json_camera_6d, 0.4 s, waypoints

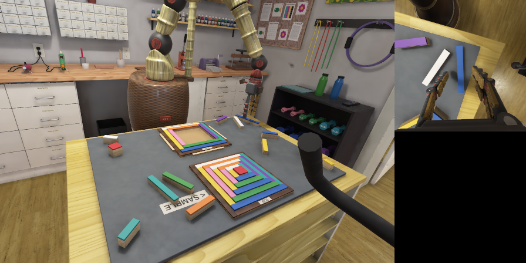R 293 -103 1180, -9 90 44, 68 -27 68, 65. Base. Camera 1322, 9 -89 -44
{"arm": {"position": [0.293, -0.103, 1.180], "rotation": [-0.728, -0.356, 0.585, 0.679, -0.266, 0.684], "gripper": 0.065}, "base": [0.000, 0.000, 0.000]}

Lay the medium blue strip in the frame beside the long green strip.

{"arm": {"position": [0.291, -0.089, 1.188], "rotation": [-0.724, -0.357, 0.591, 0.684, -0.262, 0.680], "gripper": 0.025}, "base": [0.000, 0.000, 0.000]}
